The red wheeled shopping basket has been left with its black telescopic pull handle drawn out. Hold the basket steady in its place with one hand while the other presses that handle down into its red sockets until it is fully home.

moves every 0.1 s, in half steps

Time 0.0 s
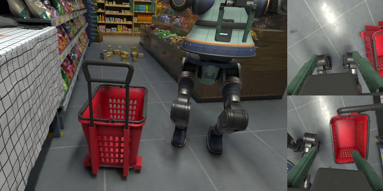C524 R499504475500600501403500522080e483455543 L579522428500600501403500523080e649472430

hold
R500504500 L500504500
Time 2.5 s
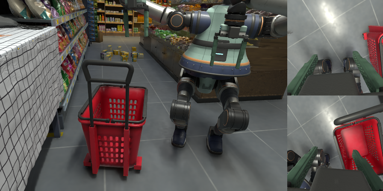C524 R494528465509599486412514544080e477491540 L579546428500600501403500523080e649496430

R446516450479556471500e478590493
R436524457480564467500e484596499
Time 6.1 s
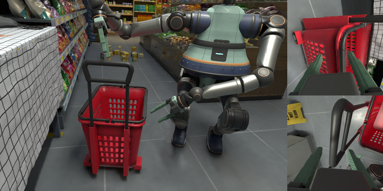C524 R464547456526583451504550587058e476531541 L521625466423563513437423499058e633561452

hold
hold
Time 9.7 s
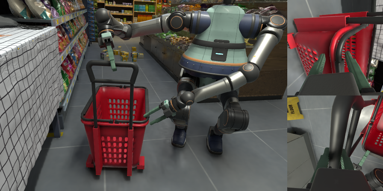C524 R474560446527584453499549587024e476532540 L512631467423562514437422500041e621559458

L500500500500500500460
L504504500500500498463
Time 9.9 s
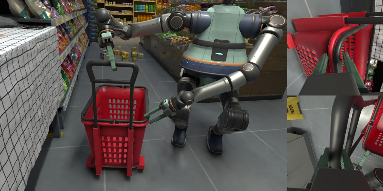C524 R474560446527584453499549587024e476532540 L511630467422562514438422500034e621559458

hold
hold
hold
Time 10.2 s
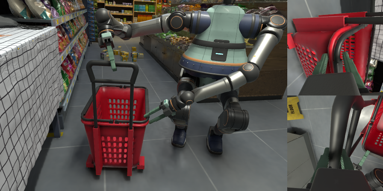C524 R474560446527584453499549587024e476532540 L511630467423562513438422500034e621559458

R500512500e500500504
R500528500
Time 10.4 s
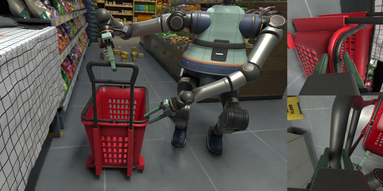C524 R474560446527584453499549587024e476531540 L511630467423562513438422500034e621559458

R500552500
R500566500
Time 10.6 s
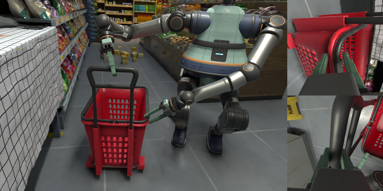C524 R474568446527584453499549587024e477534541 L511630467423562513438422500034e621559458

R500578500
R500592500
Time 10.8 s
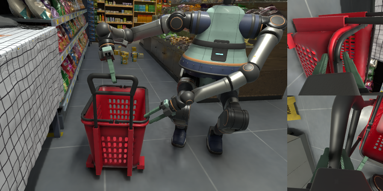C524 R474577446527584453499549587024e478538541 L511630467423562513438422499034e621559458

R500598500
R498596500
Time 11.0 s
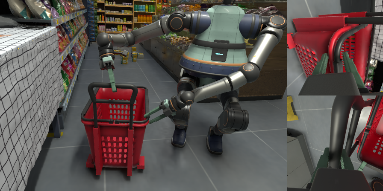C524 R474587446527584453499549587024e480542542 L511630467423562513438422499034e621559458

R498598500
R498596500
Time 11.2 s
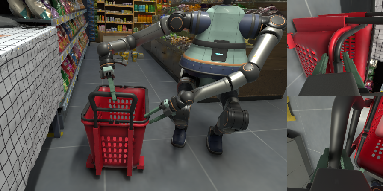C524 R474598446527584453499550587024e482547542 L511630467423562513438422499034e621559458

R498586500
R498572502
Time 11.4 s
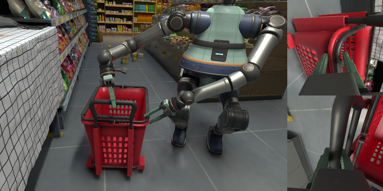C524 R474607446527584453499550587024e484551541 L511630467423562513438422499034e621559458

R498554502
R496540502
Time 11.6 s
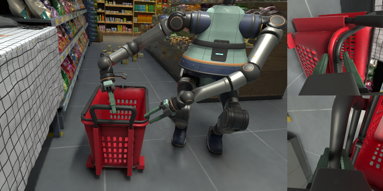C524 R474614446527584453499549587024e486554540 L511630467423562514438422500034e621559458

R496526504
R494512504
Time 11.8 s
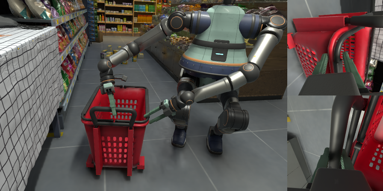C524 R474615446528583452500550587024e487555539 L511630467423562513438422499034e621559458

R494514506
hold
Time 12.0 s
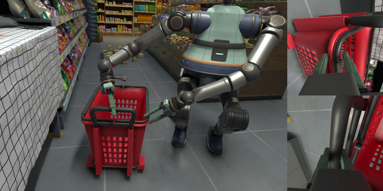C524 R474615446527583452500550586024e487555539 L511630467422562513438422500034e621559458

hold
hold
R498508502
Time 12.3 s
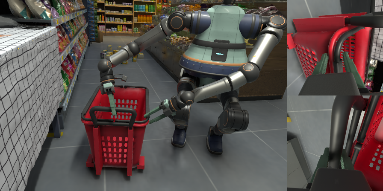C524 R474615446527583452500550586024e487555539 L511630467422562513438422500034e621559458

R500502500502498500534 L504506500500502498524
R502500500
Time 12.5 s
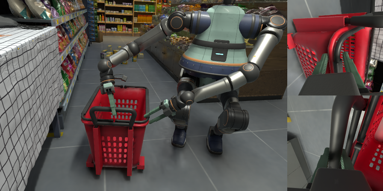C524 R474615446527583452500550587027e487555539 L511631467423562514437422500036e621559458

R502498500
hold
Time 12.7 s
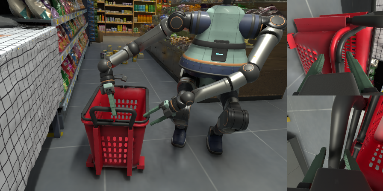C524 R474615446528584453499550587045e487555539 L512631467423562514437422500054e621559458

hold
hold
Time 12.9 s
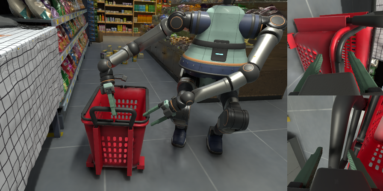C524 R474615446528584453499550587058e487555539 L512631467423562514437422500058e621559458

R500498502 L502498500
R496486508 L512490499
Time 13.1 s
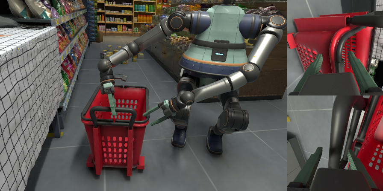C524 R474615446528584453499550587058e487555539 L512631467423562514437422500058e621559458

R491470516 L524480497e535500472
R483446527 L540460492e560506463
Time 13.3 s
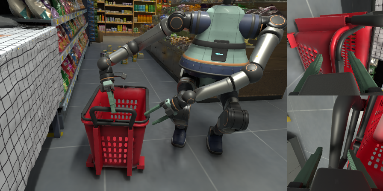C524 R474613448528584453499550587058e486553541 L514630467423562514437422500058e624559455

R481426533 L548442490
R485414529 L544426488
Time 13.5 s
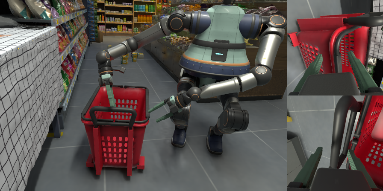C524 R471604452527584452499550587058e484549545 L520623465423563514437422500058e632559450

R491414518 L532424493
R494428510 L522436497
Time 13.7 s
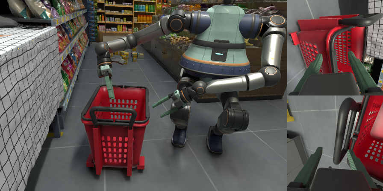C524 R470594454527584452499550587058e483545547 L524615464423563514437422500058e638558446

R498454506 L512458499500500500500
R498478502 L506480500
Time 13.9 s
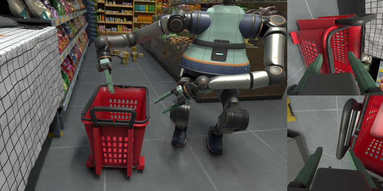C524 R469589455527584453499549587058e482543548 L525610464423563514437422500058e640557444

hold
hold
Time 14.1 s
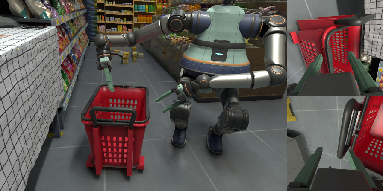C524 R469588455527584453499549587058e482543548 L526609464423563514437423500058e641557444

hold
hold
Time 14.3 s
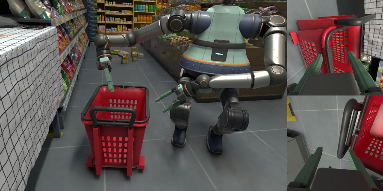C524 R469588455528584453499549587058e482543548 L526609464423563514437423500058e641557444

hold
hold
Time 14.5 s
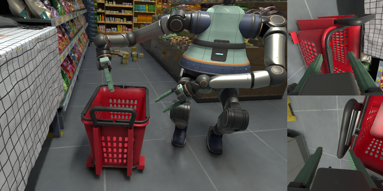C524 R469588455528584453499549587058e482543548 L525609464423563514437422500058e641557444

hold
hold
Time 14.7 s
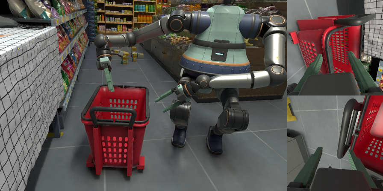C524 R469588455528584453499549587058e482543548 L525609464423563514437422500058e641557444

done
